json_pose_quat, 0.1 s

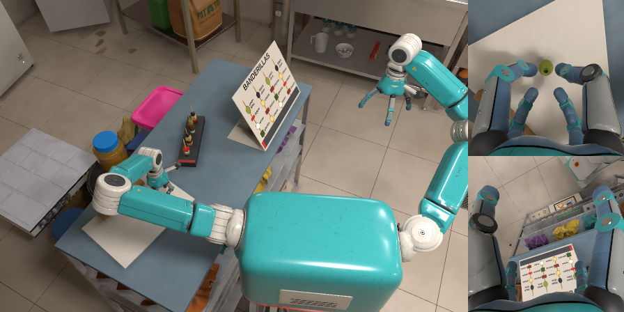R 439 -205 435, 0 0 -100, 0 100 0, 126, tips 0 -73 123, 72 0 123, 0 72 123, -72 0 123. L 294 564 67, 1 -1 -100, -18 -98 1, 35, tips 0 24 124, 24 0 123, 0 -24 123, -24 0 124. Base. Camera -491 124 1313, 61 11 -78, 12 -99 -5
{"right": {"position": [0.439, -0.205, 0.435], "rotation": [0.000, 0.000, -1.000, -0.001], "gripper": 0.126, "thumb": [0.000, -0.073, 0.123], "index": [0.072, 0.000, 0.123], "middle": [0.000, 0.072, 0.123], "ring": [-0.072, 0.000, 0.123]}, "left": {"position": [0.294, 0.564, 0.067], "rotation": [0.004, 0.996, -0.093, 0.006], "gripper": 0.035, "thumb": [0.000, 0.024, 0.124], "index": [0.024, 0.000, 0.123], "middle": [0.000, -0.024, 0.123], "ring": [-0.024, 0.000, 0.124]}, "base": [0.000, 0.000, 0.000]}

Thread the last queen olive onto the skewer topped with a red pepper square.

{"left": {"position": [0.294, 0.564, 0.042], "gripper": 0.033, "thumb": [0.000, 0.022, 0.124], "index": [0.022, 0.000, 0.123], "middle": [0.000, -0.021, 0.123], "ring": [-0.021, 0.000, 0.124]}}
